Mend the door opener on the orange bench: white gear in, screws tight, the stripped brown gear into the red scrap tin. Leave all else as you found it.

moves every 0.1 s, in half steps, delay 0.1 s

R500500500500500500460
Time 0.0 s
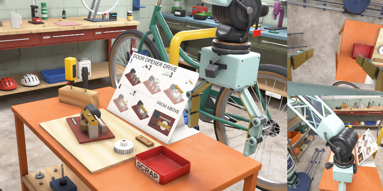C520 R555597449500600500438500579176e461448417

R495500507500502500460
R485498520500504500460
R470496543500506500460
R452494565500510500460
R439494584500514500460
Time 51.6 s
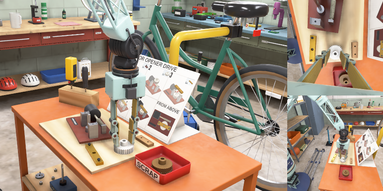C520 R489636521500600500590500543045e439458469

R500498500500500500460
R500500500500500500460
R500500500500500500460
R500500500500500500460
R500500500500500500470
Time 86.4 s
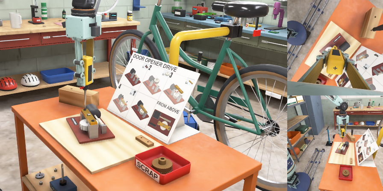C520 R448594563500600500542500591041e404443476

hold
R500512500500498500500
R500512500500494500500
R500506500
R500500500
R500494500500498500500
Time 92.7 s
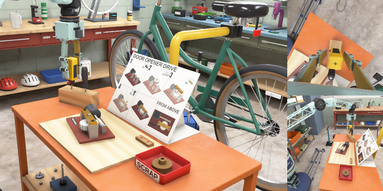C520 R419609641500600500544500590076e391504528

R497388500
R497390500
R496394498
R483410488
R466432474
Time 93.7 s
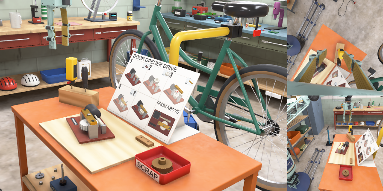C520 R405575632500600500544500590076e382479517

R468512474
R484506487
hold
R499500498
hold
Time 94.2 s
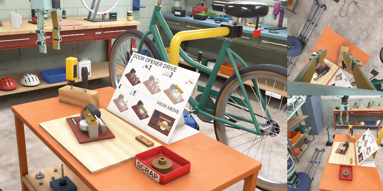C520 R398577626501600500544500590076e378471511

hold
hold
hold
hold
hold
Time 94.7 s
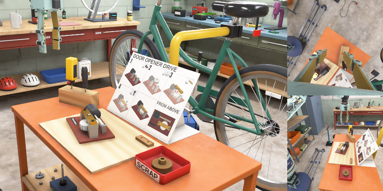C520 R398577626500600500544500590076e378471512

hold
hold
hold
hold
hold
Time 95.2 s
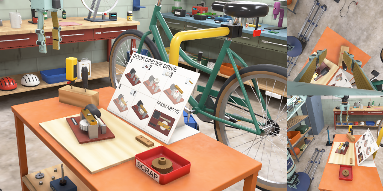C520 R398577626500600500544500590076e378471512

done
